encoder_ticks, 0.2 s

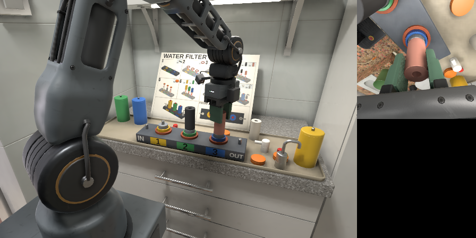R joints 25 14 109 0 57 -90, 438 -173 122, 1 0 -100, 91 -42 1, 30. Torso joints 404. Camera -133 -261 364, 85 33 -40, 36 -93 -2
2329,2210,3284,2053,2694,1024,30,404

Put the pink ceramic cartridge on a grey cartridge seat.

2329,2211,3284,2053,2693,1024,40,404
